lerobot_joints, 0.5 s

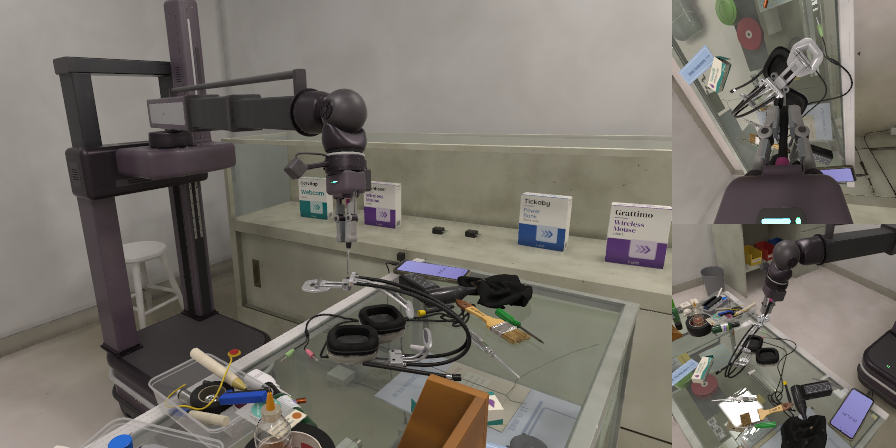R joints 16 246 244 -10 -77 -91, 1017 -306 193, 17 -23 -96, -95 21 -22, 10. Torso joints 630. Camera 1438 -846 396, -61 75 -26, 78 63 -3
{"j1.pos": 15.6, "j2.pos": 245.9, "j3.pos": 244.2, "j4.pos": -10.4, "j5.pos": -77.1, "j6.pos": -90.9, "grip.pos": 14, "t1.pos": 630.1}

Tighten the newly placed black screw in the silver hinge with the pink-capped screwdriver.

{"j1.pos": 15.5, "j2.pos": 247.1, "j3.pos": 245.5, "j4.pos": -10.2, "j5.pos": -77.6, "j6.pos": -146.3, "grip.pos": 0, "t1.pos": 630.3}
